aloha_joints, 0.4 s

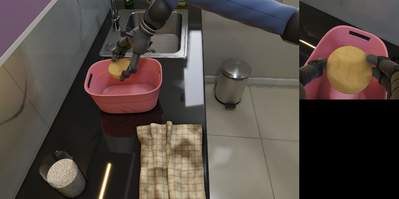R joints 71 21 -57 79 -72 -15 154, 974 77 203, 30 55 -78, 92 -37 9, 85, tips 0 -56 176, 15 46 179, -15 58 178. Torso joints 771. Camera 346 365 764, 55 -36 -75, -61 -79 -7
[1.240, 0.371, -0.990, 1.379, -1.256, -0.253, 2.683, 0.56, 0.000, -0.056, 0.176, 0.015, 0.046, 0.179, -0.015, 0.058, 0.178, 0.771]

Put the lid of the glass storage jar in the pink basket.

[1.215, 0.371, -0.996, 1.372, -1.231, -0.263, 2.659, 0.46, 0.000, -0.027, 0.172, 0.015, 0.019, 0.173, -0.015, 0.036, 0.177, 0.771]
